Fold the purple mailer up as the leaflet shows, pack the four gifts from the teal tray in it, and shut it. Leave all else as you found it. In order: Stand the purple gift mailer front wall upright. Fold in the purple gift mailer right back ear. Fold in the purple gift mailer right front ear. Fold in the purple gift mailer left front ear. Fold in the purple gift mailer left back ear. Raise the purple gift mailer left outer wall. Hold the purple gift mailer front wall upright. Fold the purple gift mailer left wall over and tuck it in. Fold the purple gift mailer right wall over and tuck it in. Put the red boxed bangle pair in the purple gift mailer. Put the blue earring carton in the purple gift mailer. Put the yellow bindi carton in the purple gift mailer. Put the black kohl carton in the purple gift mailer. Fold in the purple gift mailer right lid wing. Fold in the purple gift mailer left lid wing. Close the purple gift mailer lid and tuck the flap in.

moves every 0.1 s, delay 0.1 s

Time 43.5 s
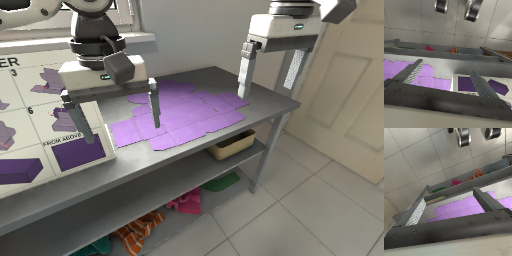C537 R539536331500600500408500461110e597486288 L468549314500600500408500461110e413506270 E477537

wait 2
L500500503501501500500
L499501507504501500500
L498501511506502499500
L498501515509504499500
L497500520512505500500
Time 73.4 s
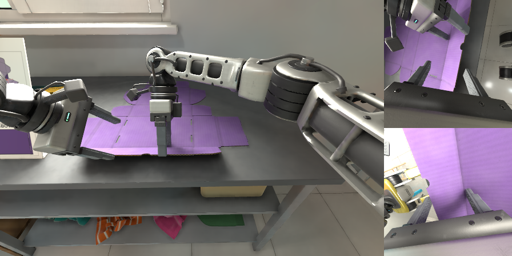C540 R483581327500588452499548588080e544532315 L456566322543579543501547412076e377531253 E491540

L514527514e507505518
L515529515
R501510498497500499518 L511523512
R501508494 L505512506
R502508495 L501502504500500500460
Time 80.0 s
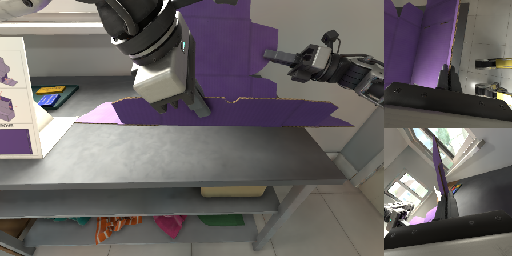C540 R549532366406486532522547585002e617546279 L506539310545585529498533406004e411508285 E491540

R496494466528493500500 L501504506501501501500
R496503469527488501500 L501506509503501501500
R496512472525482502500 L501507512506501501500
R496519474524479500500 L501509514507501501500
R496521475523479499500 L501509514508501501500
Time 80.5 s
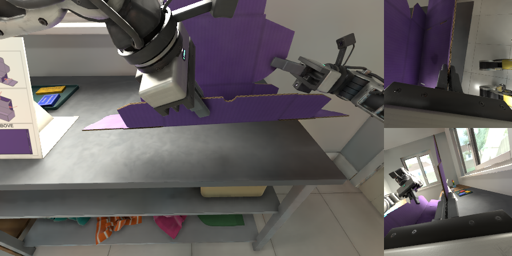C540 R548534352403475501502498600003e615553280 L506542314546582534498539408005e411510286 E491540

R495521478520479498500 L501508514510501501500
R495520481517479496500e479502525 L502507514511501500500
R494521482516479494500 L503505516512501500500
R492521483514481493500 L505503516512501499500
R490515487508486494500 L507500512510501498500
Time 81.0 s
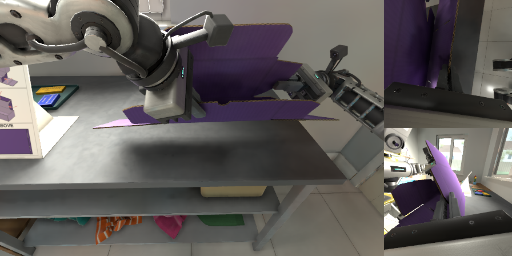C540 R550544344407488465471464589008e605554292 L505546320544578545496552415003e410512286 E491540

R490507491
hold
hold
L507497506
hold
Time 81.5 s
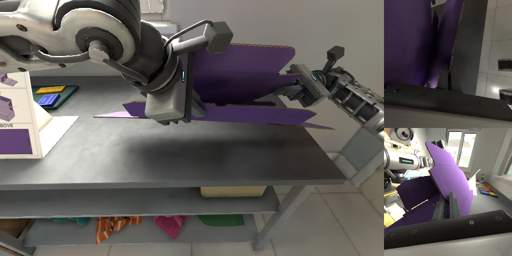C540 R550545343409491461467462586008e603554293 L505546321544577547496554416004e410512286 E491540

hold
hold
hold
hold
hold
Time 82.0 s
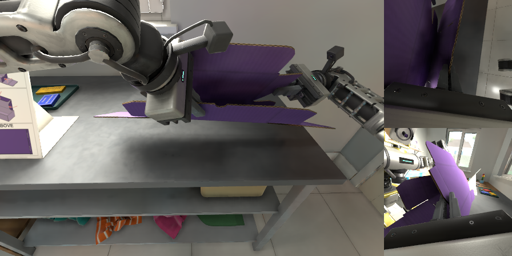C540 R550546343409491460466462586008e603554293 L505546321544576547496554416003e410512286 E491540

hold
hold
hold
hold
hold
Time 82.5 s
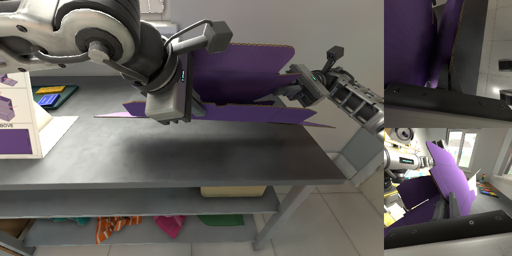C540 R549546343409491460466462586008e603554293 L505546321544576547496554416003e410512286 E491540

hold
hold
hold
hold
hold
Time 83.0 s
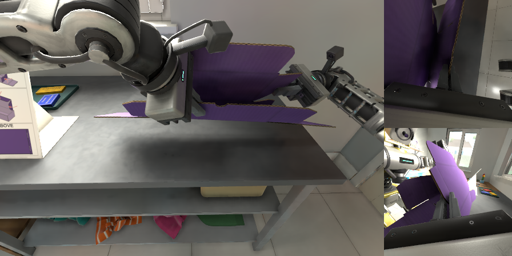C540 R549546343409491460466462586008e603554293 L505546321544576547496554416003e410512286 E491540

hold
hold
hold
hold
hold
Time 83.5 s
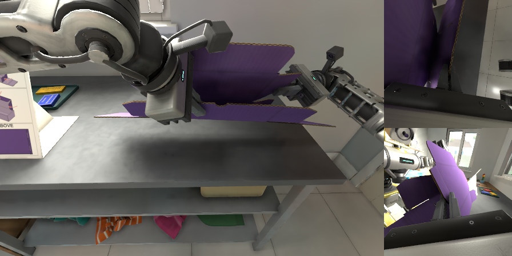C540 R549546343409491460466462586007e603554293 L505546321544576547496554416003e410512286 E491540

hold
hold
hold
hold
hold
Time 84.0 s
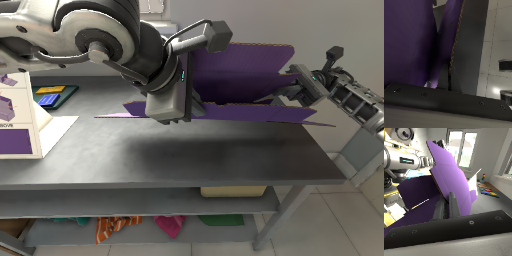C540 R549546343409491460466462586007e603554293 L505546321544576548496555416003e410512286 E491540

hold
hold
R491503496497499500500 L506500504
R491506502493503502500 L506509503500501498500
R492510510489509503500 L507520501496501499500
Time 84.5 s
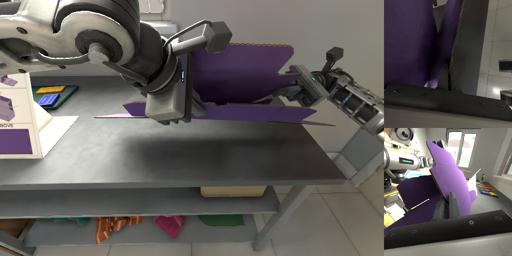C540 R549547344408488463469464588007e604555292 L505548321545576547497554416003e409513286 E491540

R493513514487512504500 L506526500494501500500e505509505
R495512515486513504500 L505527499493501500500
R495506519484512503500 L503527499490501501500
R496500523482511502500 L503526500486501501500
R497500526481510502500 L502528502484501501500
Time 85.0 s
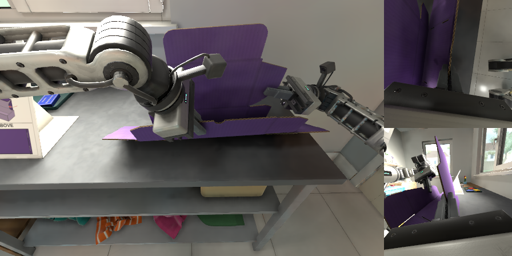C540 R548550355403476491494486599003e606559288 L506561320545583532498536407004e411520288 E491540

R498501527480510501500 L502530504482501502500
R498502532476510500500 L502533508478501502500
R499504534475509500540 L501533510476502502500
R498504522483505500540 L501522506484502501500
R500502508493502500527 L501508501494501501500
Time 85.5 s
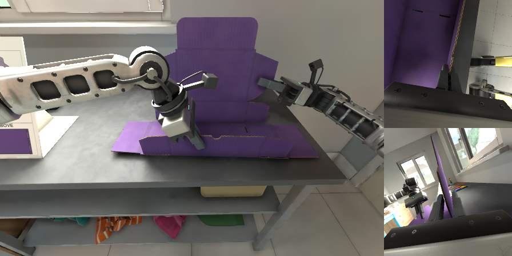C540 R548551370404476515510522597043e605558289 L507576324544590500496502400003e418530292 E491540

R500500501
R505501499
R528501495
R550500492 L500501500499500500500
R538500494
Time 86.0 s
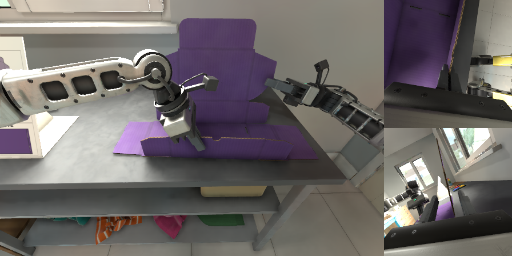C540 R560551368404477516511524597046e607557288 L507576324544590500496502400003e418530292 E491540

R513500497
hold
hold
R509515513501503489500
R517530526503507477503
